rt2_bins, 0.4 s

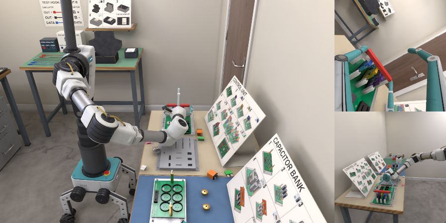R 569 10 123, -6 100 -2, 88 6 47, 140, tips 0 -81 200, 58 34 202, -69 42 200. Base. Camera 651 -1263 799, -10 86 -51, 99 10 -2

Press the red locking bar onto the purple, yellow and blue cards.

0 129 128 127 128 128 128 44 128 125 128 132 130 128 124 130 128 128 128 128
